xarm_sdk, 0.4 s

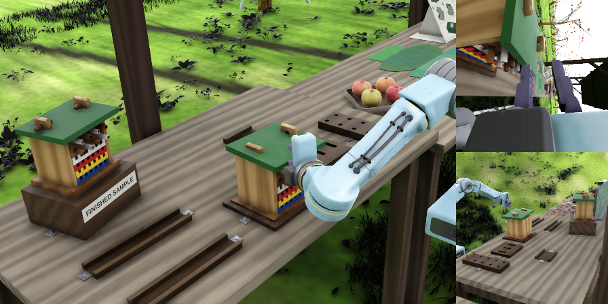R 345 540 194, 85 -50 -16, 13 -8 99, 23. Base. Camera -295 1334 771, 64 -60 -47, -71 -70 -8
arm.set_servo_cartesian([345.2, 540.4, 194.1, 99.2, -0.3, 59.7])
arm.set_gripper_position(277)
base.move(0.0, 0.0, 0.0)

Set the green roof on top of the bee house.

arm.set_servo_cartesian([382.3, 499.3, 232.6, 116.4, -0.5, 59.9])
base.move(0.0, 0.1, 0.0)
